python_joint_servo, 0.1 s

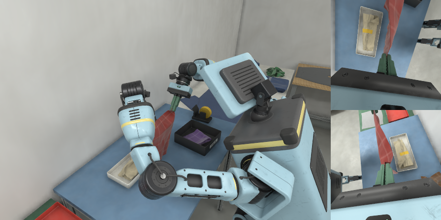R joints 145 22 -89 85 130 -65 -26, 510 44 292, 0 66 -75, 100 0 0, 2. L joints 139 47 -72 85 113 -113 -41, 506 269 292, 0 -24 -97, -100 0 0, 2. Torso joints 363. Base. Camera 37 838 821, 47 -72 -50, -84 -54 -1
right.servo_j([2.539, 0.390, -1.547, 1.481, 2.274, -1.141, -0.459])
right.gripper.move(0.002)
left.servo_j([2.432, 0.820, -1.254, 1.489, 1.976, -1.966, -0.714])
left.gripper.move(0.002)
torso.move(0.363)
base.move(0.000, 0.000, 0.000)

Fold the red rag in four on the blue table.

right.servo_j([2.542, 0.389, -1.548, 1.481, 2.273, -1.141, -0.456])
right.gripper.move(0.000)
left.servo_j([2.433, 0.820, -1.256, 1.488, 1.976, -1.964, -0.717])
left.gripper.move(0.000)
